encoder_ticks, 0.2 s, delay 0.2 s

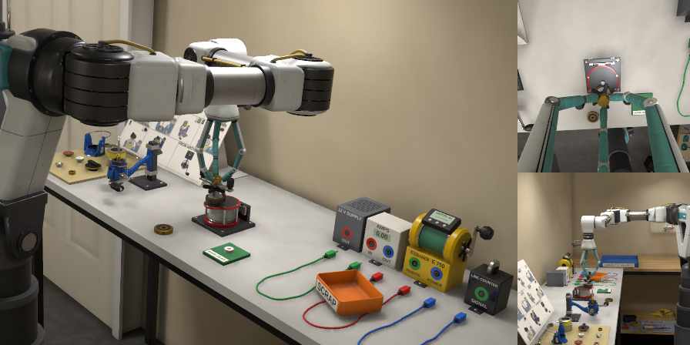R joints 89 31 -92 103 87 -87 -151, 580 -71 138, 0 0 -100, -74 -68 0, 24, tips 0 -19 199, 16 10 200, -15 8 199. Torso joints 376. Base. Camera -752 -937 715, 82 46 -33, 52 -85 9
3064,2406,997,3224,3039,1057,335,24,0,-19,199,16,10,200,-15,8,199,376,0,0,2048

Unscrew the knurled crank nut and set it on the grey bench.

3059,2405,1006,3223,3037,1051,987,27,0,-20,200,17,11,200,-18,9,199,376,0,0,2048
